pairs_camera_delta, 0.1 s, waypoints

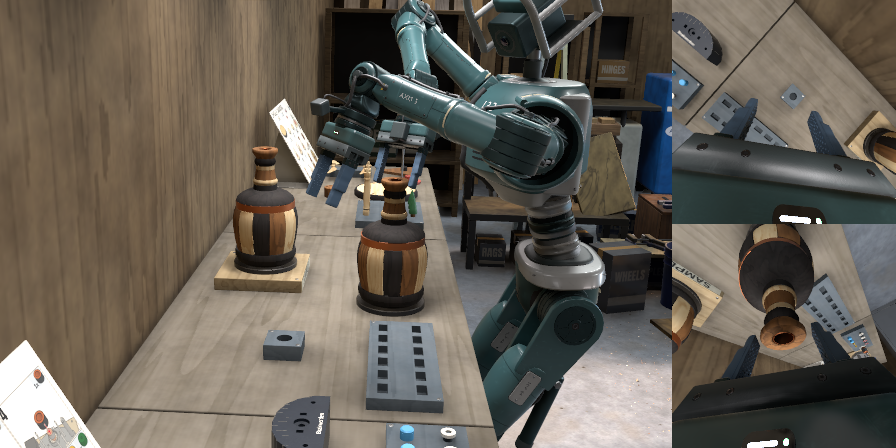R 125 -93 1636, -26 96 -10, 83 17 -53, 73. L -22 -52 1352, -40 92 7, -44 -26 86, 71. Base. Camera 634, 2 -96 -27

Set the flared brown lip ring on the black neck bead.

R: position x=+4 y=-17 z=+2 rotation rx=+0.0 ry=+0.5 rz=+0.0 | L: position x=+0 y=-1 z=+0 rotation rx=-0.2 ry=+0.1 rz=+0.1 | base forward=+0 left=+0 turn_left=+0.0
